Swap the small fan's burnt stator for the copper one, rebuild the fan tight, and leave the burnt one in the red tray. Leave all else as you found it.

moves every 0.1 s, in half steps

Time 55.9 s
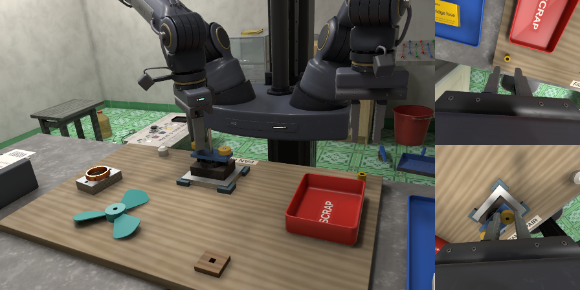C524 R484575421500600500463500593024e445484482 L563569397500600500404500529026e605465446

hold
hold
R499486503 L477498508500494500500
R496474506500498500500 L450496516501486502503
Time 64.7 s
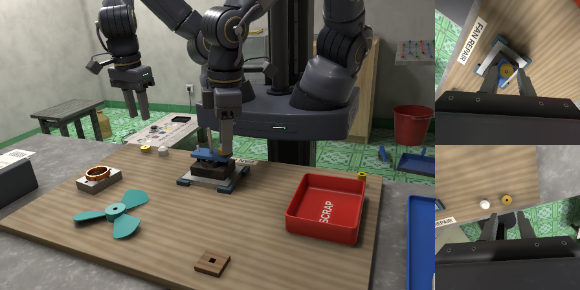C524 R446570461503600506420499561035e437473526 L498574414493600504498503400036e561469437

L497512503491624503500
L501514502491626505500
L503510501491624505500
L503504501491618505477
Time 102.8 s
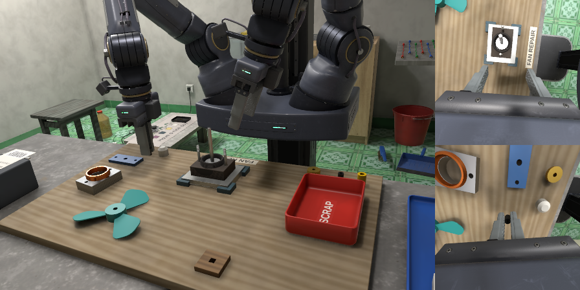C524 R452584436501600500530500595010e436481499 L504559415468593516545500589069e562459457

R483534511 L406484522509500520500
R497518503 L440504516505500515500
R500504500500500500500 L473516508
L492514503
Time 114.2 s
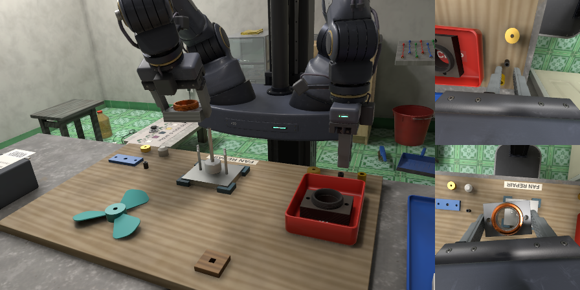C524 R483556420516590541594499465080e461483472 L556584404500600500545500590021e560462450

R539498501508526499500
R515500501
hold
R501496502500500500500
hold
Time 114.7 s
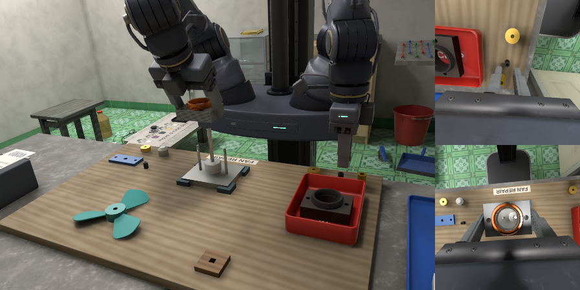C524 R488556420521588542589500455080e462483471 L556584403500600500545500590021e560462450

R503502501
R513528495
R522556490
R521574492
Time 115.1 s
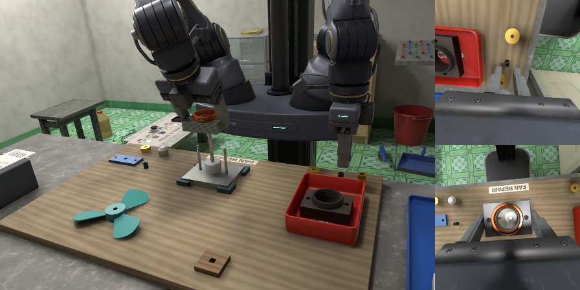C524 R491564419521588542589500455080e463486468 L556584404500600500545500590021e560462450

R509568497
R501544502
R499520503
R499504503
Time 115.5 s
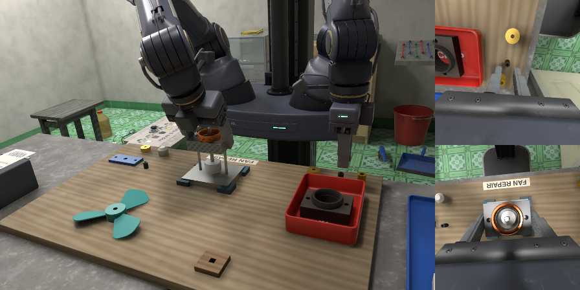C524 R491573418521588542589500455080e463490465 L556584403500600500545500590021e560462450

R501504502
R501518502
R501536502 L501502502
R499548503e490530484 L501514502
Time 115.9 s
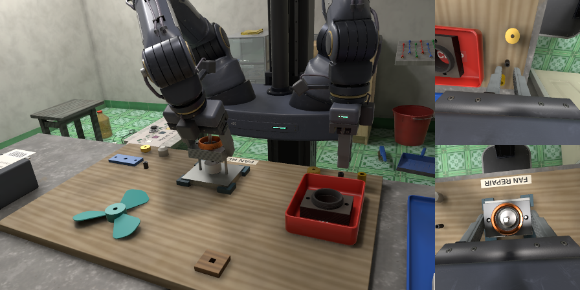C524 R491579418521588542589500455080e463492463 L556584403500600500545500590021e560462450

R498552501 L499528503
R500542500 L499536503
R501528502 L501534502
R501514502 L503522501
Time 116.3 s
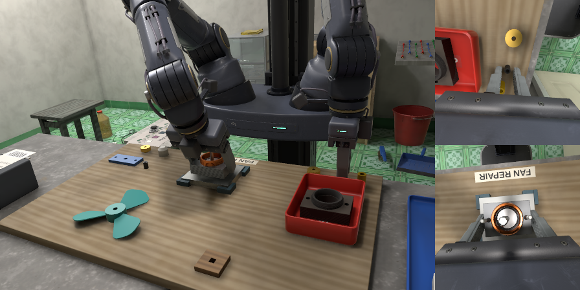C524 R491587418521588542589500455080e462497461 L556591403500600500544500590021e558465445

R499506503 L501510502
hold
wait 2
R501498502500500500512 L501500502500500500479
hold
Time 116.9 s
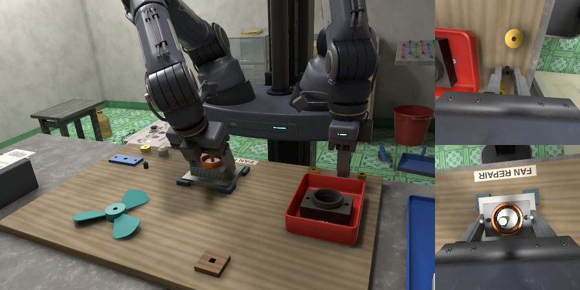C524 R491588418521588542589500455080e462498460 L556592403500600500545500590021e558466444

hold
hold
hold
hold
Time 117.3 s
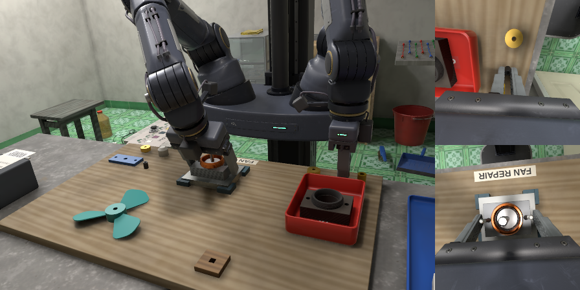C524 R491588418521588542589500455092e462498460 L556592403500600500545500590010e558466444

hold
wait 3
R501474502 L499488503
R501444502 L499474503
R501420502 L501448502
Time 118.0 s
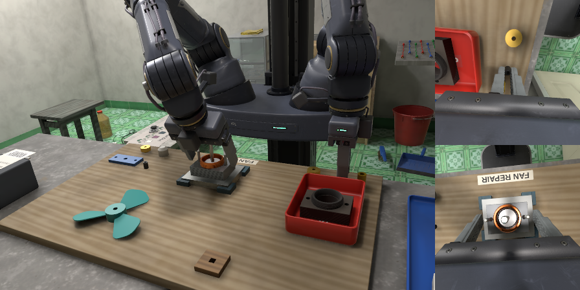C524 R491581418521588542589500455092e462495462 L556589403500600500545500589010e558465446

R499410504 L497432503
R501404504 L473438508
R498406505499500498489 L445454512
R481426511493492498500 L411466518
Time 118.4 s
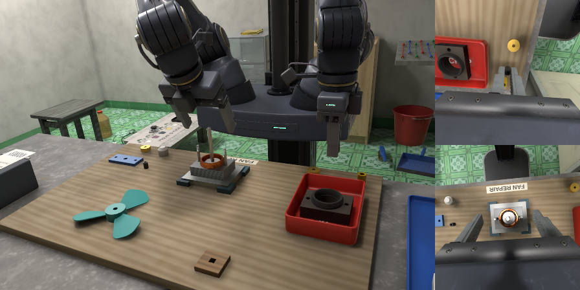C524 R491562419521589541589499455092e463487467 L549578405500600500545500590010e559460455

R459452521485482499466 L389470521
R429484534472468499500 L377470525
R408512544464458500469 L375470524
R397542550463454503500 L373470525498502501500
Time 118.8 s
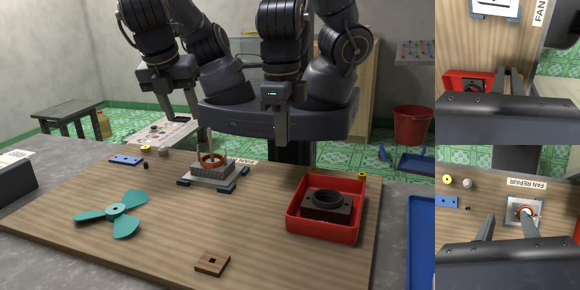C524 R475561426513596526597492478044e456478480 L524572409500600500545500589010e549462463

R403562548465454504485e446480575 L377472524
R408572544469456507500e450490563 L390474521
R411574541471458508491 L404476518
R426564536476464509500 L436488512501500502500
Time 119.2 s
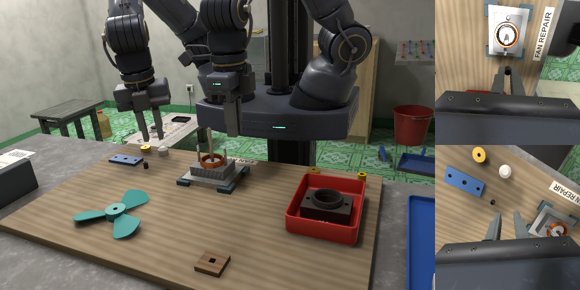C524 R457575434504600508599495510022e446475494 L502567413501600499545500589010e539465469

R443554529479470508500 L465500509
R464542519488480507500
R484530510493490505500 L498500501
R497514503
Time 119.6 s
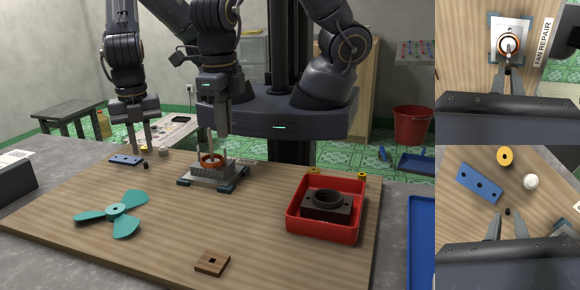C524 R450584438500600500597500523022e443475498 L499567414500600500545500589010e536467469

R501504502
hold
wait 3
R504498499 L504500501
hold
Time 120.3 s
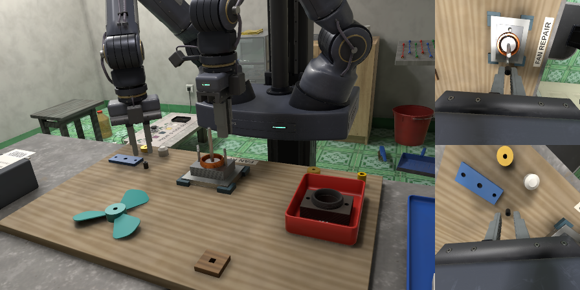C524 R450584437500600500597500522022e443475498 L499567414500600500545500589010e536467469

R504498499
hold
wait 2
L502520499
L502540499
